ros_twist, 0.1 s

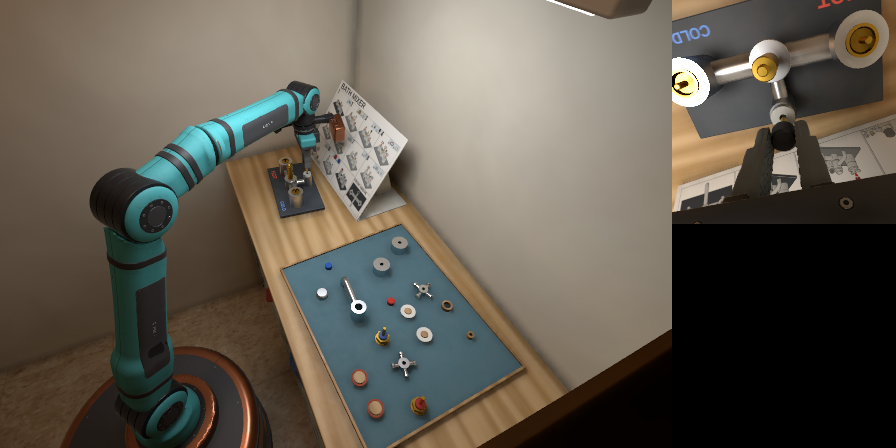R 790 214 110, 0 0 -100, 43 90 0, 20. Camera 213 -563 825, 46 51 -73, 74 -67 0

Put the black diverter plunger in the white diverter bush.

twist: {linear: {x: 0.001, y: -0.001, z: -0.018}, angular: {x: 0.00, y: 0.00, z: 0.00}}
gripper: {position: 0.010}
